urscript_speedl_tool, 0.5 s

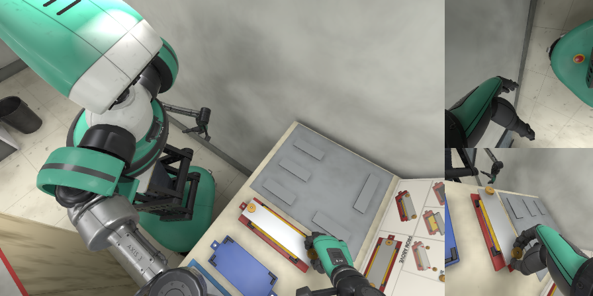R 222 661 48, 0 100 0, 2 0 100, 23, tips 15 27 125, 24 64 126, 7 65 126, -10 40 66, -22 40 59. L -203 969 679, -79 60 9, -57 -69 -44, 96, tips 15 12 123, 21 -106 124, 4 -106 125, -13 -107 122, -28 -104 102. Base. Camera 1574, -3 86 51, 100 4 0

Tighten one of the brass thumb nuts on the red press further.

speedl(in_tool([0.000, 0.001, 0.000, 0.00, 0.00, 0.44]), a=5) # right
rq_move(244) # right
set_thumb([0.008, 0.059, -0.027]) # right
set_index([-0.004, -0.028, -0.011]) # right
set_middle([-0.002, -0.025, -0.013]) # right
set_ring([0.000, -0.001, -0.010]) # right
set_little([0.002, 0.000, -0.005]) # right
speedl(in_tool([0.000, 0.000, 0.000, 0.00, 0.00, 0.00]), a=5) # left
rq_move(0) # left
set_thumb([0.000, 0.000, 0.000]) # left
set_index([0.000, 0.000, 0.000]) # left
set_middle([0.000, 0.000, 0.000]) # left
set_ring([0.000, 0.000, 0.000]) # left
set_little([0.000, 0.000, 0.000]) # left
set_base([0.000, 0.000, 0.000])
